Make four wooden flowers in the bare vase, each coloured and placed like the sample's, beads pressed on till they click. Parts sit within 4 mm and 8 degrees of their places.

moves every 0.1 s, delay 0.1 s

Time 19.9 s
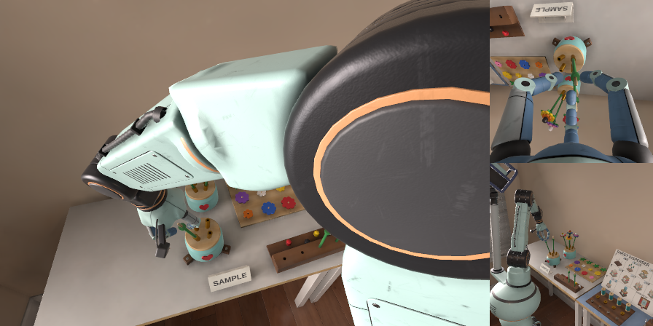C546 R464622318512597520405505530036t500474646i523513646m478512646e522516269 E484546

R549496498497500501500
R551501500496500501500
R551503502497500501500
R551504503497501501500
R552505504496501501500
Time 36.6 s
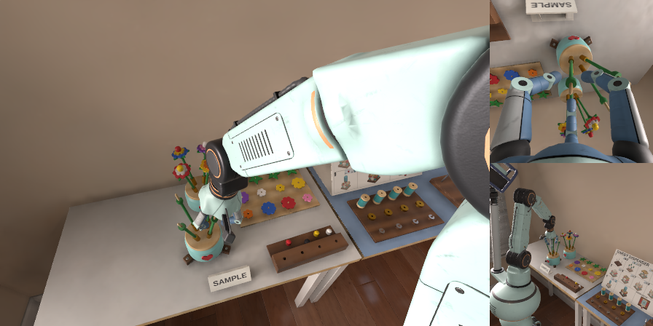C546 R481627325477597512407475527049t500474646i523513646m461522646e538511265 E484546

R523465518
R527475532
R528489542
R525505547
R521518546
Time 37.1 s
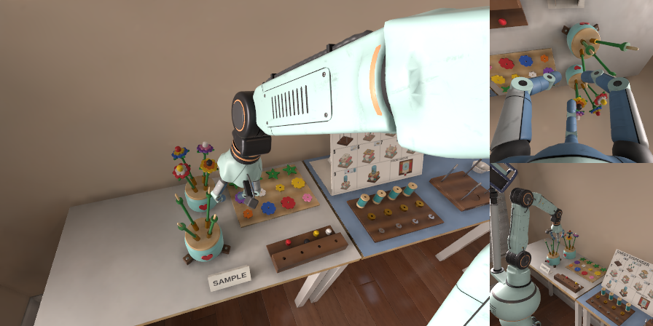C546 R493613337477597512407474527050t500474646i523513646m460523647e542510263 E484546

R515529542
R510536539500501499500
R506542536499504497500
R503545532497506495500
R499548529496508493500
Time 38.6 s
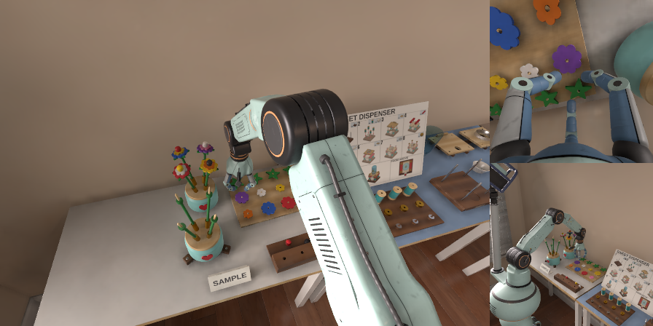C546 R495668385500600499415500552050t500474646i523513646m460523647e521555320 E484546

R494508512
R497506505
R499502502
R500501500
hold
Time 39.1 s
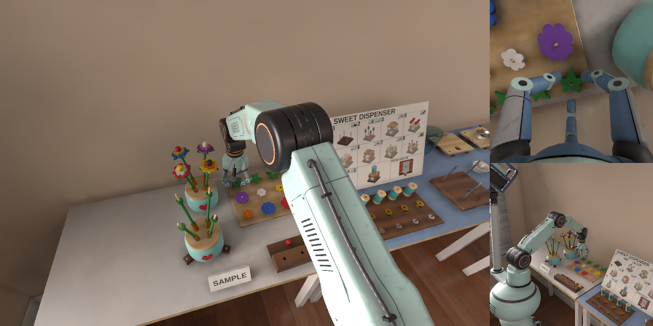C546 R492671391500600500415500552050t500474646i523513646m460523647e519561322 E484546

hold
hold
R500508501t500504500i496498500m504497500
R500516501500499501500
R500515501t500504500m504498500
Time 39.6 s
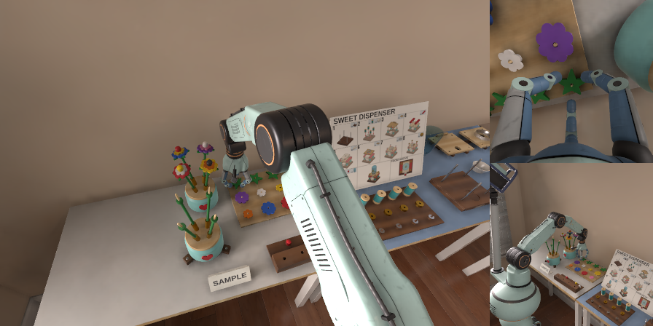C546 R492673391500600500415500552047t500475646i522512646m461522647e519562323 E484546

R500509500501499500500t500504500i496498500m504498500
R499505500t500504500i496498500m504498500
R499501500500500500500t500504500i496498500m504498500
R500500500t500504500i496498500m504498500
Rt500504500i496498500m504498500
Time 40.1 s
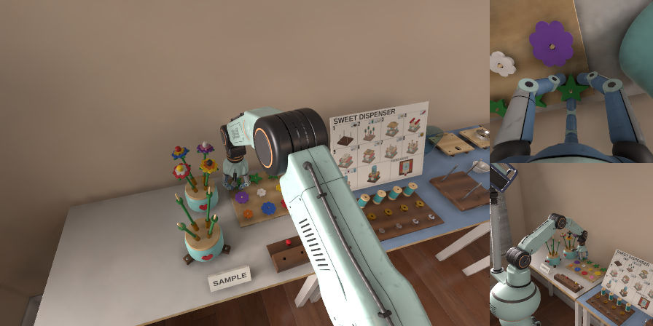C546 R492677391500600501414499551034t500482646i516509646m466519647e519565324 E484546

Rt500504500i496498500m504497500
Rt500504500i496498500m504497500
Rt500504500i496498500m504497500
R500499500t500504500i496497500m501499500
R502493499t500503498i495497497m505498498
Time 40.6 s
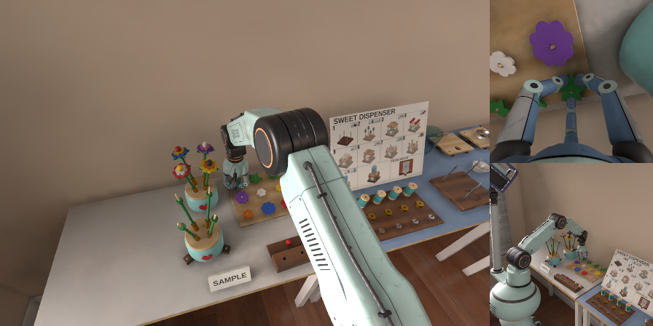C546 R492677391499600501414499551025t500487647i512507647m470517647e519565324 E484546

R505487498t500507496i490494494m511494496
R513488496t500510494i486492490m516491494
R519489493i487492492m514492495
R516476493t500509495
R509458493
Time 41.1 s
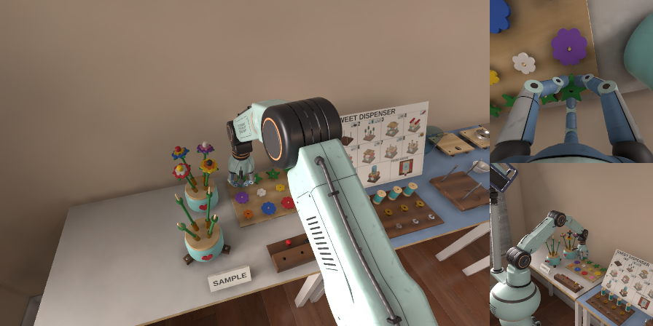C546 R498670389499600501414499551022t500488646i511506646m472516646e522559322 E484546

R504450491
R502447488
R499447484
R495449480
R492452476
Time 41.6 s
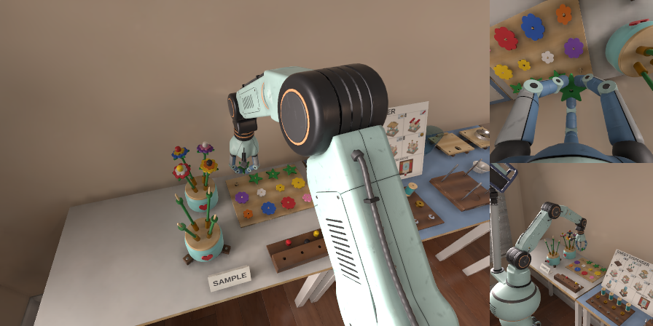C546 R499643382499600501414499551022t500487646i511506646m472516646e526541311 E484546

R489454472
R485458468
R483461465
R480466462501501499500
R477470460502503498500
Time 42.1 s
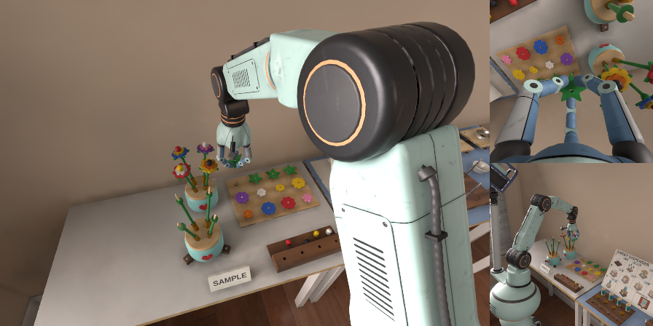C546 R491618363500600503415499552022t500487646i511506646m472516646e528523290 E484546

R474474458503504497500
R472478457505505497500
R471483455506506497500
R470487454506506497500
R470491455506506497500
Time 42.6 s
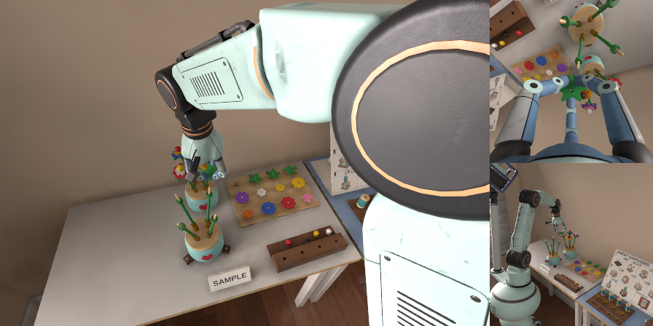C546 R477608342506599511419498559022t500487646i511506646m472516646e529516276 E484546

R468495454506506498500
R468502455505505498500
R470508459505504498500
R479515472503503499500
R489520486501502500500
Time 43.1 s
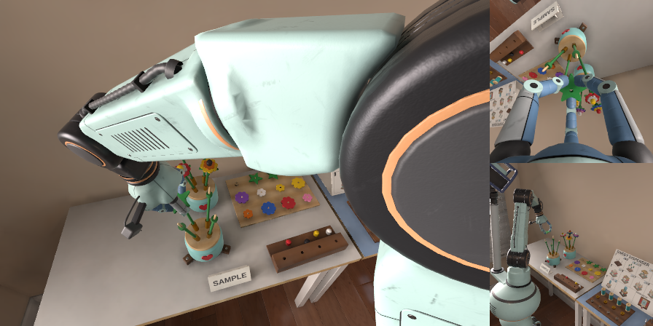C546 R461608319512597522425494566022t500487646i511506646m472516646e525514268 E484546

R497514496
hold
R501501500
hold
R500502500
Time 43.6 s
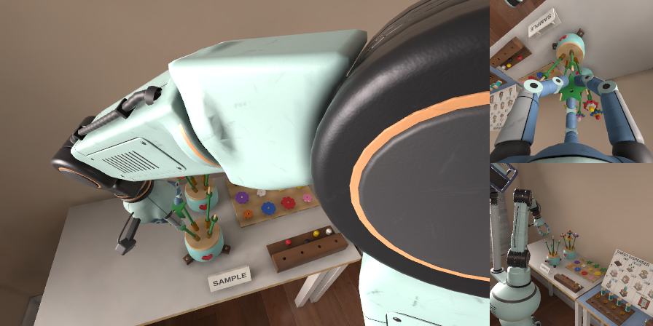C546 R459613317512597522426494567022t500487646i511506646m472516646e522515268 E484546

R499510497
R498518494501500500500t500509496m513492496
R499520495
R500517498
R501513501500500501500
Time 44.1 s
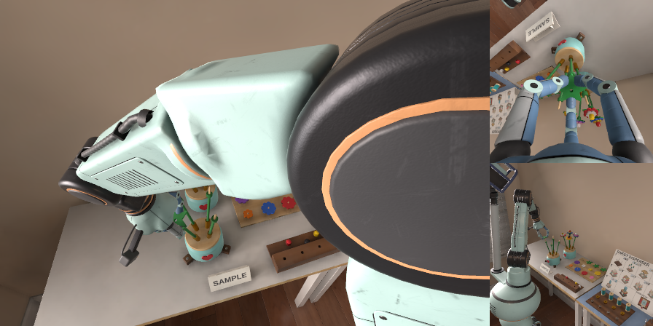C546 R459621315512597523426493567022t500487646i511506646m472515646e519517269 E484546

R501510502
R501509502
R502511502
R502512503
R501511503
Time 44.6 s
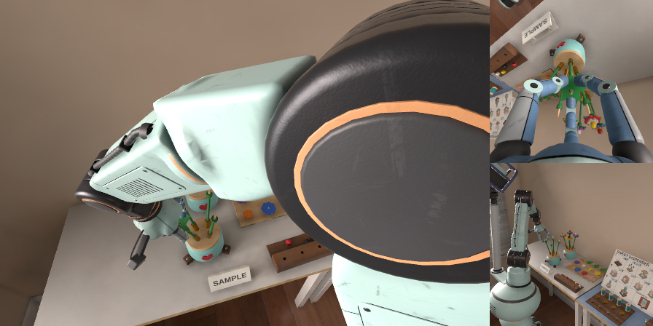C546 R460626316511597523426493567022t500487646i511506646m472515646e518518270 E484546

R501507501
hold
hold
hold
Rt500496499i503502500m495503500
Rm494503501
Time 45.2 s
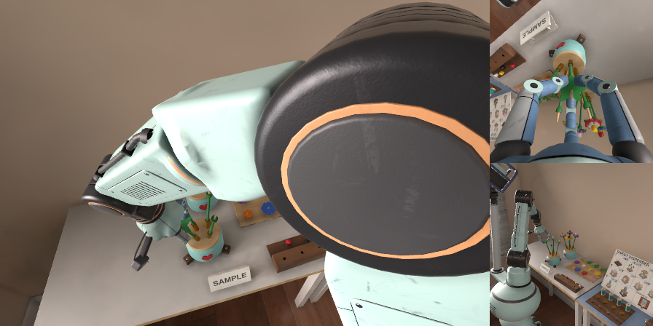C546 R460628317511597523426493567022t500487646i511506646m472515646e517518271 E484546

Rm494503501
Rt500496499i503502500m494504501
Rt500494501i503502500m495503500
R500500500t500492502i503502500m496503500
Rt500493502i503502500m496503500
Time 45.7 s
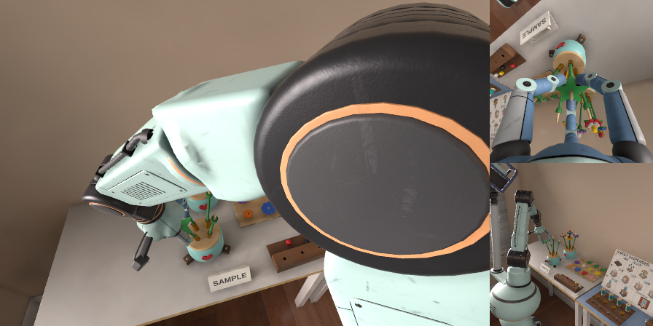C546 R460629317511597523426493567038t500478646i515509646m463520647e517518271 E484546

Ri504502500m496503500
Ri504502500
Rt500499500i505502500
Ri505503501
hold
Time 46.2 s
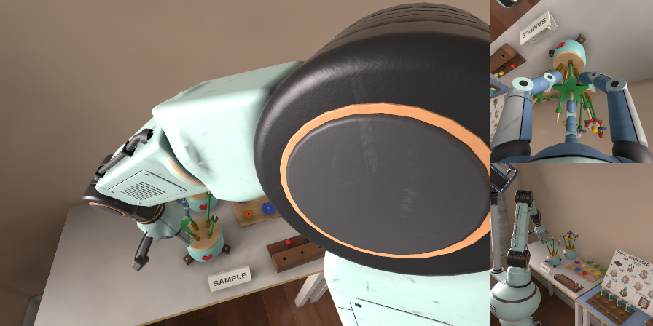C546 R460629317511597523426493567048t500474647i520511646m460523647e517518271 E484546

R500498500
R500487499
R501475500500499500500
R512469512499497500500
R525471526498496500500
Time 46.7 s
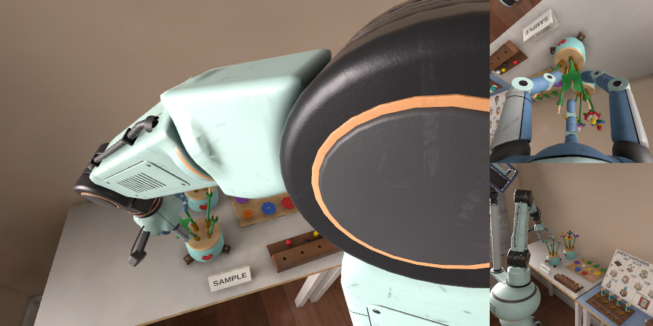C546 R461621317511597523425493566050t500474647i523513647m460523647e519517270 E484546

R532478537497496500500
R535486542496495500500
R534494544497494500500
R534499544497494500500
R534504544497494499500
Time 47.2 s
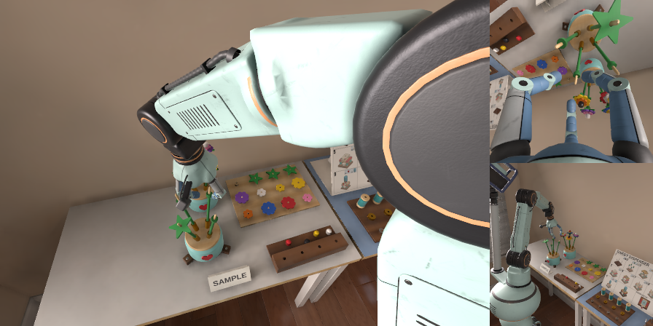C546 R478613338508598518419496558050t500474647i523513647m460523647e529514271 E484546

R533508545497493500500
R531513544497493500500
R531517544496493500500
R529521543496493500500
R527526542497493501500
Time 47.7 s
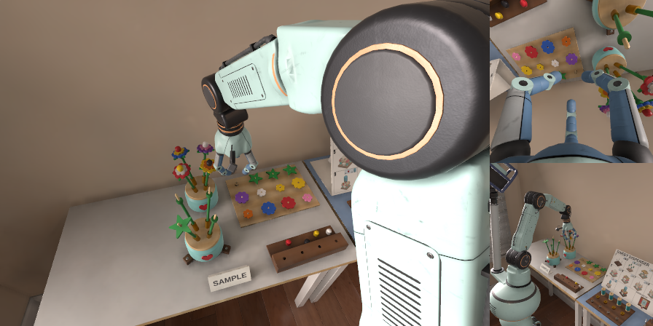C546 R496619362505599510412500548050t500474647i523513647m459523647e530520284 E484546

R524530540498493501500
R521534538498492501500
R518538535497493501500
R516543533497493501500
R512547530498494501500
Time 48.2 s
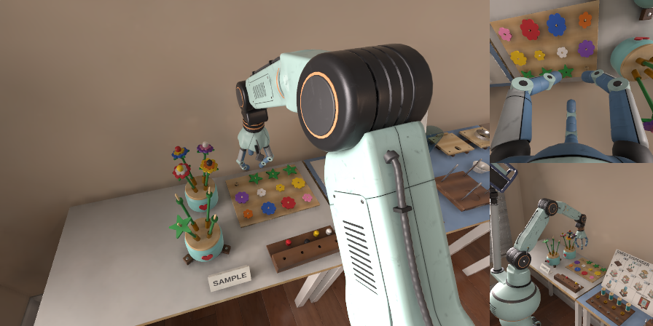C546 R508637383502600504406501535050t500474647i523513647m459523647e530533304 E484546

R508549527499495501500
R504551523499495501500
R501551519499495501500
R499544512499497501500
R499534507
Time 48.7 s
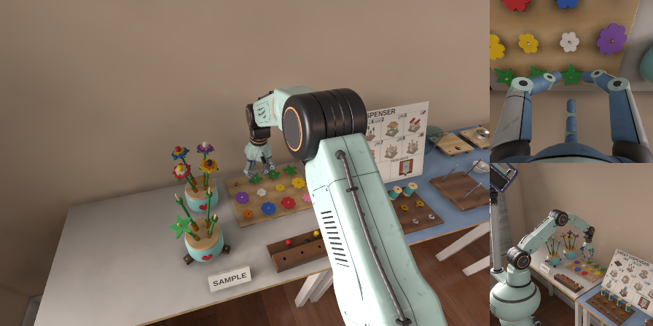C546 R512664396500600500403500526050t500474647i523513647m459523647e529555322 E484546

R499518503501499500500
R499506500
hold
hold
R499509501501501499500t500505500i495497500m504498500
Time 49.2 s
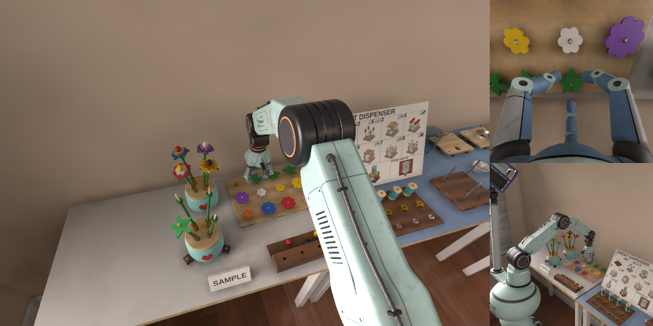C546 R512671397500600500403500525050t500474647i523513647m459523647e529561326 E484546

R499516501
R499515500501500499500t500505500m504498500
R500510500t500505500i495497500m505497500
R500505500t500505500i495497500m505497500
Rt500505500i495497500m505497500
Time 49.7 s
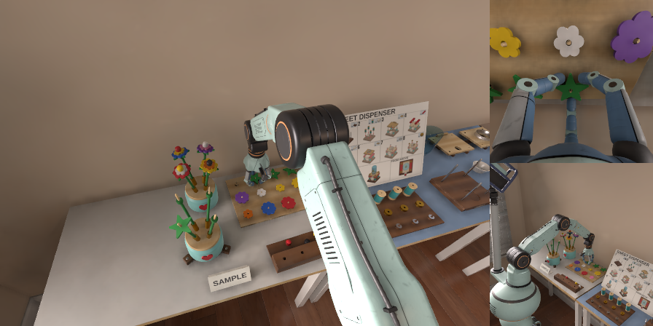C546 R511677397501600502403501525036t500481647i516510647m465520647e528565327 E484546

R500500500t500505500i495497500m505497500
Rt500505500i495497500m505497500
Rt500505500i495497500m505497500
Rt500505500i495497500m505497500
Rt500503498i496497497m505497498
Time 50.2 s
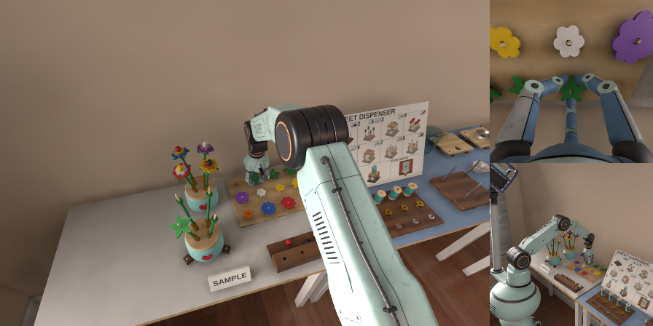C546 R511677397501600502403501525025t500487647i512507648m470517647e528565327 E484546

R500499500t500507496i490494494m510494496
R500491500t500510494i486492490m515492494
R500479498t500511494i485492491
R500465492499498499500i486492491m514492495
R499455488499497498500
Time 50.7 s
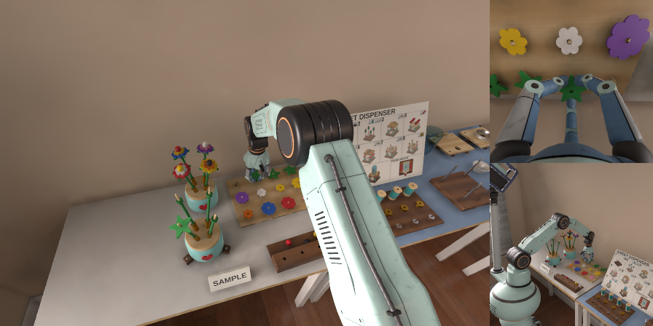C546 R511671396501600502403501525022t500488646i510506647m472516646e528562325 E484546

R496450485498496498500
R493449483498495498500
R489450481498494498500
R486452480497494497500
R483454479497494497500
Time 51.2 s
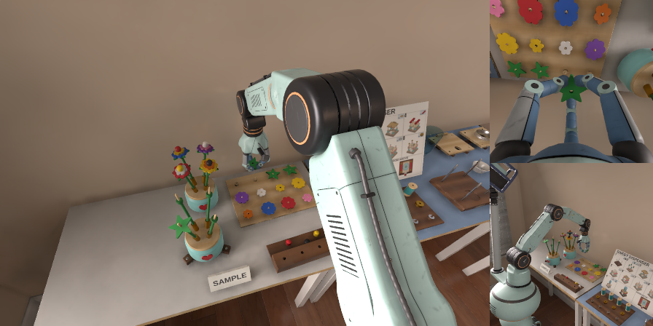C546 R508644387505600500401505516022t500488646i510506646m472516646e528544314 E484546

R479455478497493497500
R475458476497493497500
R472461475496493497500
R469464474496493497500
R467467474496493497500
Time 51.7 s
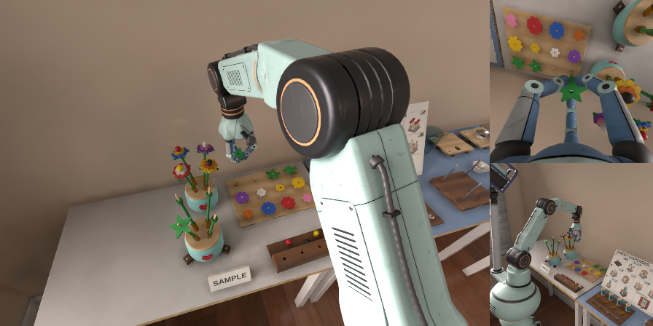C546 R493619373512599495401512501022t500488646i510506646m472516646e523533301 E484546

R464472473497493498500
R461474472497493498500
R459478472496494498500
R458483472496494498500i487491492
R457489472497494498500
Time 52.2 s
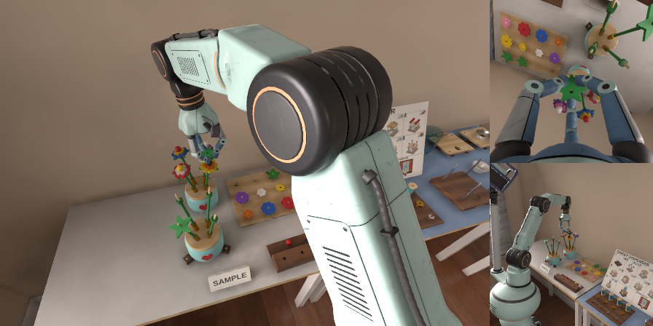C546 R474606359516598492402515489022t500488646i510506646m472516646e516531296 E484546

R456494471497495498500
R457503470497496498500
R462513472498496499500
R477522480498497500500
R493524490
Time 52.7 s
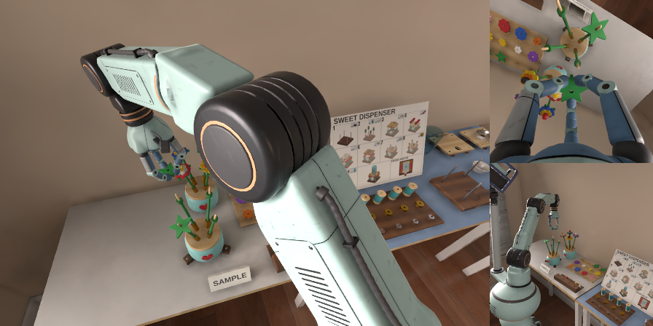C546 R452609343521597489404518479022t500488646i511506647m472516646e503537292 E484546

R500516496
hold
hold
hold
R505507496500500499500
R510513491500499498500
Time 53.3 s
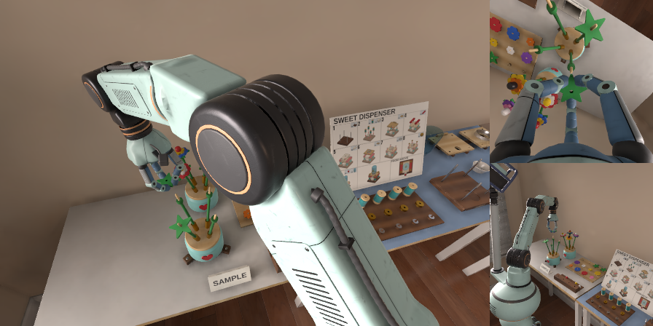C546 R452613342520597488404518479022t500488646i511506647m472516646e503537292 E484546

R509515491500499498500
R507514494500500498500
R504511497
R502508498
R502509499
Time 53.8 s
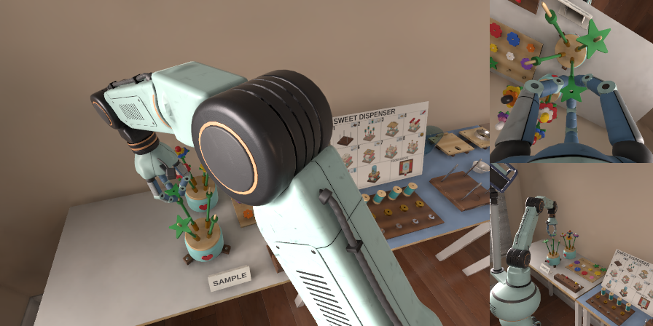C546 R456621338524596488405521479022t500488646i511506647m472516646e504535291 E484546

R503511499
R503512498
R503512498
R502507499
Ri487490492
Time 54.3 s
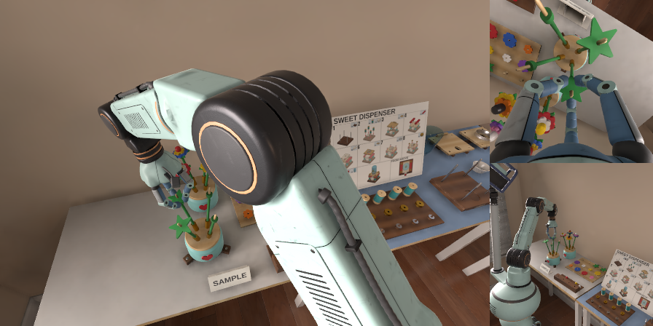C546 R457626337524596489405521479022t500488646i511506647m472516646e504535291 E484546

hold
hold
Rt500496499i503502500m494503501
hold
Rt500496499i502503500m493504501
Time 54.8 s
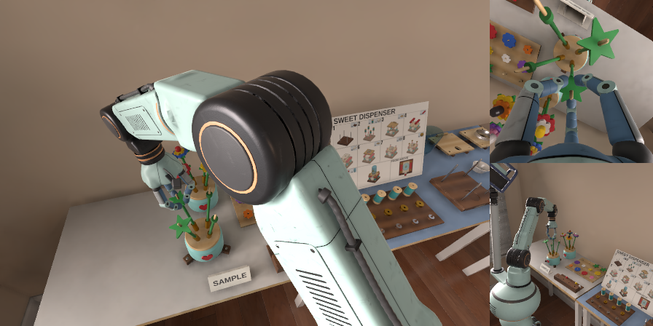C546 R457627337524596489405521479023t500487646i511506647m472516646e504535291 E484546

Rt500496499i503503499m494503500
Rt500494500i503502500m495503500
Rt500493501m495503499
Rt500492502i504501500m496503500
Ri504502500m497502500
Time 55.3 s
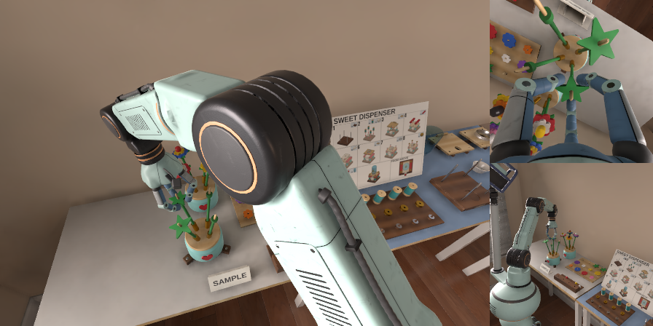C546 R457627337524597489405521479038t500479645i515509646m463521647e504535291 E484546

Rm498501500
Ri504502500
Ri505503500
hold
R499498501
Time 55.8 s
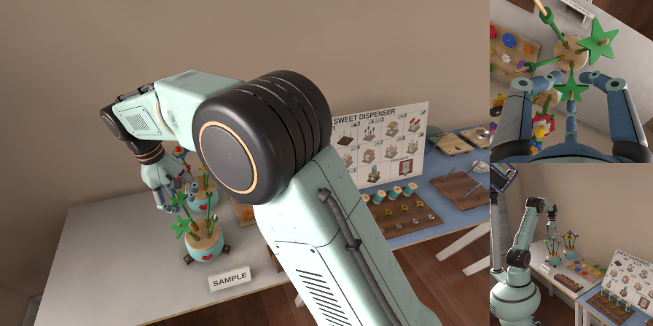C546 R457627337524597489405521479048t500474647i520512646m460523647e504535291 E484546

R498488502
R499478505
R512472514500501501500
R527473523501501502500
R537478528501501502500
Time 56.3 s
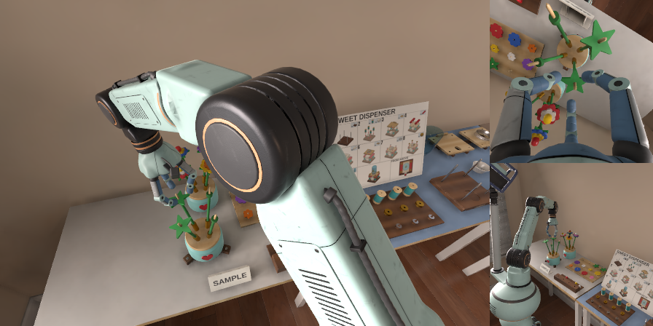C546 R459619340523597489404520479050t500474647i523513646m460523647e506534291 E484546

R541486529501501502500
R543493530502502502500
R544498529502502502500
R544502529502502502500
R543505529502502502500
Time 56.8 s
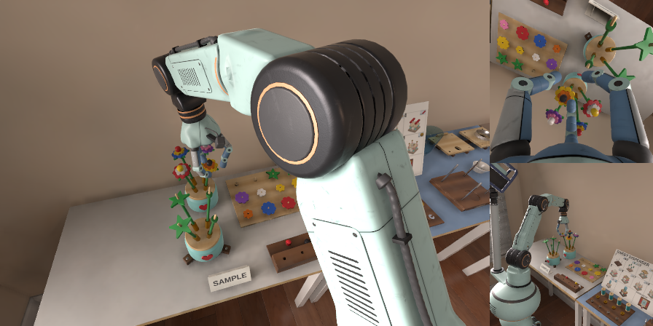C546 R483612358517598491403516483050t500474647i523513646m460523647e521528294 E484546

R542508530502502503500
R541511530503502503500
R540516530503502503500
R539520530502502503500
R537524529502502503500
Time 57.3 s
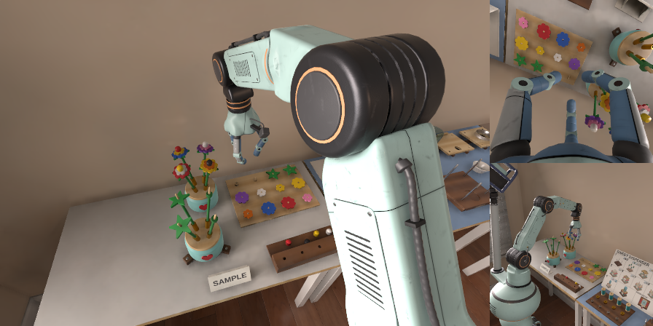C546 R504617373512599494401511487050t500474647i523513646m460523647e528530300 E484546

R535526528503502502500
R532530528503502502500
R529535527502502503500
R525539526502502503500
R521541524502502503500
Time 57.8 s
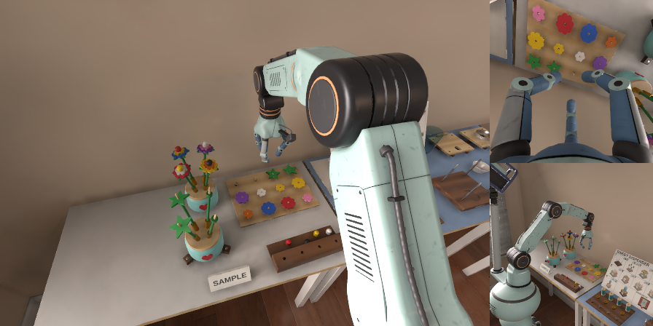C546 R522633388506600496401506491050t500474647i523513646m460523647e535539311 E484546

R516545522502502503500
R511547520502502502500
R507549518502502502500
R504549516502501502500
R501541511
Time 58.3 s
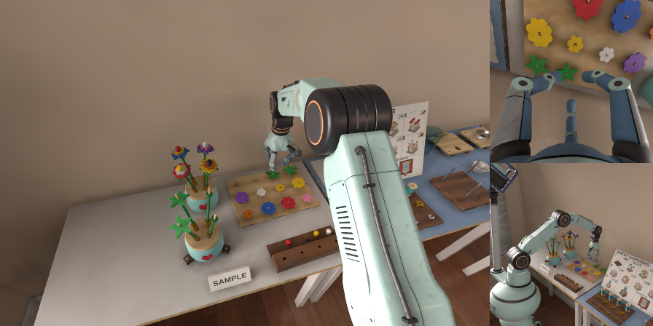C546 R531658400501600498400501495050t500474647i523513646m460523647e538555324 E484546

R498531506
R498516502
R499504500
hold
hold
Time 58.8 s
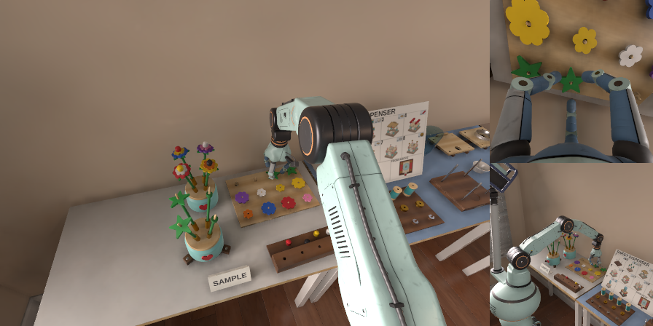C546 R531671403500600499400500495050t500474647i523513646m460523647e539565329 E484546

R500509500502501500500t500505500i497498501m504498500
R500516500503501499500
R500515500t500505500i496498500m505498500
R500509501t500505500i495497500m505497500
R500505501t500505500i495497500m505497500
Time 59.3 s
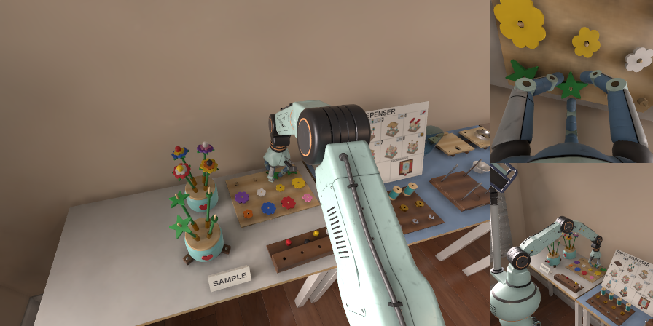C546 R531676403501600502400501496042t500479647i520512647m464521647e538567330 E484546

Rt500505500i495497500m505497500
Rt500505500i495497500m505497500
Rt500505500i495497500m505497500
Rt500505500i495497500m505497500
Rt500505500i495497500m505497500
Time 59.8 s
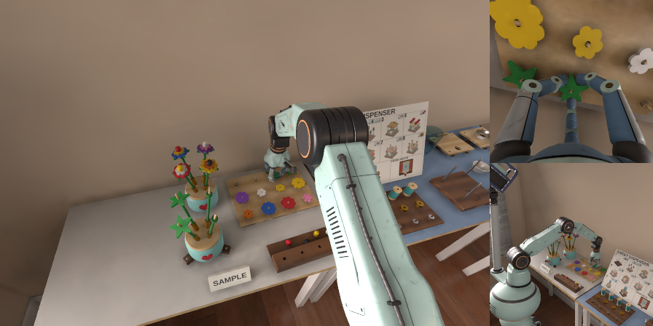C546 R531677403501600502400501496027t500486647i514508647m470517647e538567330 E484546

Rt500502499i497498498m503498499
R500499499t500506497i492495495m508495497
R500491498t500510494i487492491m514492494
R499481494501501500500t500511494i486492491m515491494
R494471482501502501500i487492492
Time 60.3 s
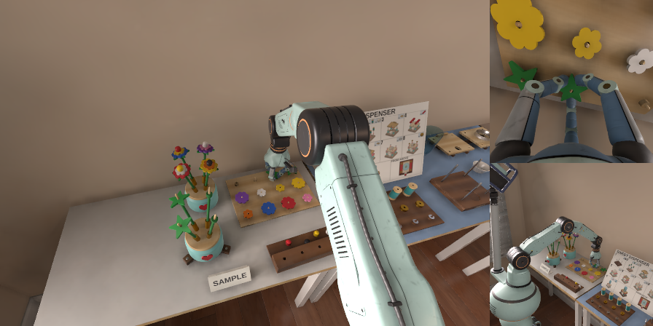C546 R531676403501600502400501496023t500488647i511507646m472516647e538565329 E484546

R489466469501504502500m514492495
R485464463501505502500
R482464461500506503500
R480465461500506504500
R480466461500507504500
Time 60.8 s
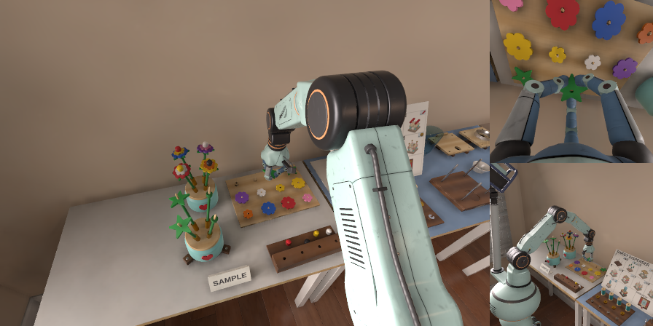C546 R524658388498600505400498504022t500488646i511507646m472516646e536543316 E484546

R479467461500507504500
R478468462500507504500
R477468461500508505500
R478468461500508505500
R478468461500508505500
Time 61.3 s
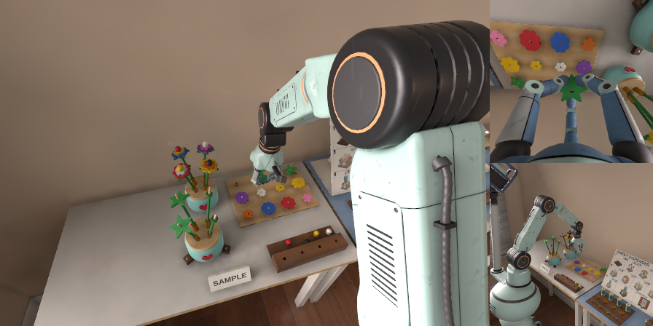C546 R512640367491599508402489517022t500488646i511507646m472516646e536525295 E484546

R476469460500508505500
R476470460500507505500
R476470461499507505500
R475470460499507505500
R475471460500506504500
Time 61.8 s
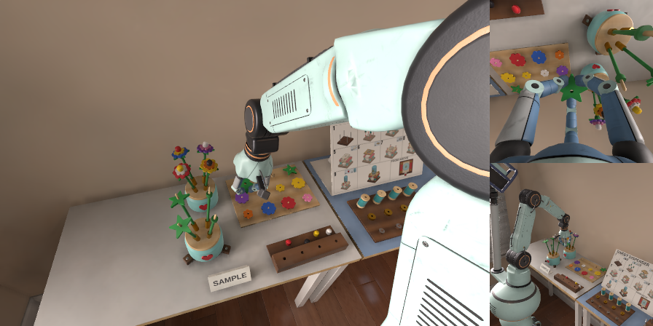C546 R500623345483598512407481531022t500488646i511507646m472516646e539513272 E484546

R473472460500505504500
R473477462499504503500
R478491472499503502500
R484504484499502502500
R491506494
